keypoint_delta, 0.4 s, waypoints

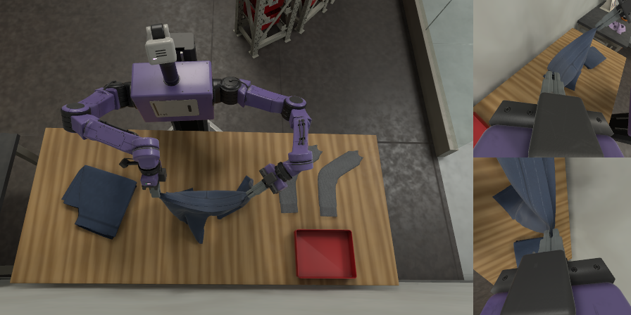R -245 1076 237, -1 90 -44, -1 -44 -90, 5. L 90 1064 234, -77 46 -45, -50 0 86, 3. Base. Camera 2274, 3 94 33, 100 -4 0

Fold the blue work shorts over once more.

R496452507500496490500499499 L498452504503497493499497501 B500500500
